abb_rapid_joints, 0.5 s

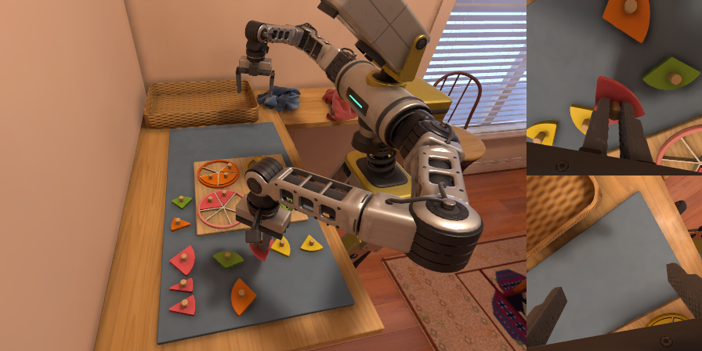R joints 123 86 -107 124 -79 103 -30, 318 -359 1026, 0 0 -100, -93 37 0, 110. L joints 105 56 -110 108 -85 80 -79, 423 252 933, -1 0 -100, 77 -64 -1, 12. Torso joints 398. Base. Camera 531 640 1497, -19 -73 -66, -97 22 4
T_ROB_R: MoveAbsJ [123.5,86.1,-106.7,123.7,-79.0,102.6,-29.8], vmax, fine, tool0;
T_ROB_R: g_MoveTo 109.8;
T_ROB_L: MoveAbsJ [104.6,55.8,-110.2,108.4,-84.7,80.2,-79.3], vmax, fine, tool0;
T_ROB_L: g_MoveTo 11.9;
Set_torso [397.8];
Set_base [0.0,0.0,0.0];

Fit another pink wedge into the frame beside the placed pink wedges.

T_ROB_R: MoveAbsJ [123.5,86.2,-106.7,123.7,-78.9,102.6,-29.8], vmax, fine, tool0;
T_ROB_L: MoveAbsJ [101.3,30.9,-108.4,88.5,-80.1,77.7,-39.3], vmax, fine, tool0;
T_ROB_L: g_MoveTo 0.0;
Set_base [-0.2,0.0,0.0];
